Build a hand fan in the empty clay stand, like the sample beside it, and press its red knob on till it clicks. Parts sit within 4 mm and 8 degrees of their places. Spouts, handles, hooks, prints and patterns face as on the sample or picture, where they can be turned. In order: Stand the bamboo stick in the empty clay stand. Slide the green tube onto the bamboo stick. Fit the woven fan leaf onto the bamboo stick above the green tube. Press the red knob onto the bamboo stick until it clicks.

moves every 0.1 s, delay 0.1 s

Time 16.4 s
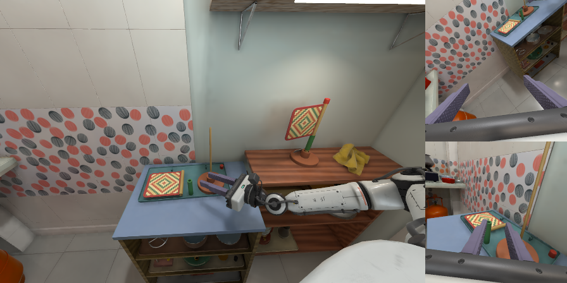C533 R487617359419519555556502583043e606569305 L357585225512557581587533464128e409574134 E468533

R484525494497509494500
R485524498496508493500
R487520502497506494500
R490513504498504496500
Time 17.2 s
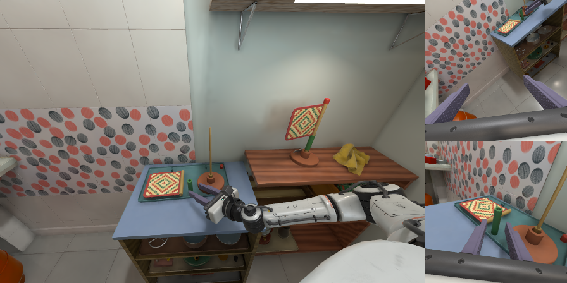C533 R478629359430531564567500574043e595580308 L357585225512557581587533464128e409574134 E468533

hold
hold
hold
R497501503
R494502506
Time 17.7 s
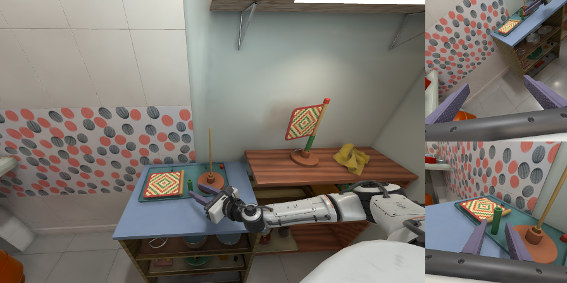C533 R478629359430531564567500574043e595580308 L357585225512557581587533464128e409574134 E468533

R490502510
R486503513
R486503513
R488503510
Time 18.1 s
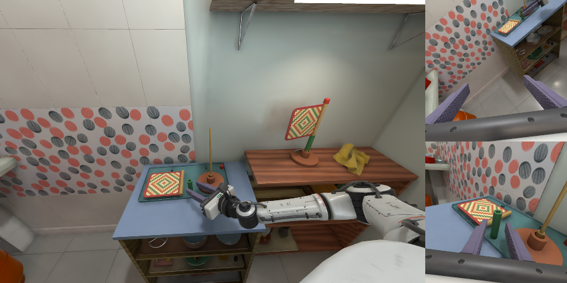C533 R474630363430531564567500574043e591582310 L357585225512557581587533464128e409574134 E468533

R492502507
R495501505
R498501502
hold
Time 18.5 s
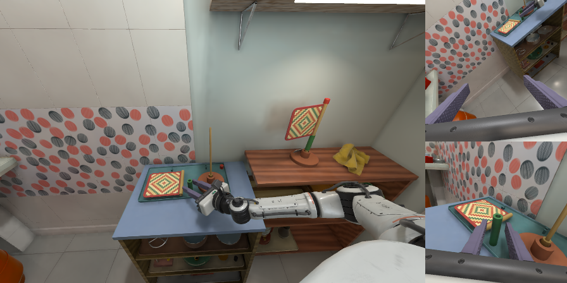C533 R470631367430531564567500574043e587584311 L357585225512557581587533464128e409574134 E468533

R500500500500500500460
R500500500500500500460
R500500500500500500460
hold
R500500500500500500479
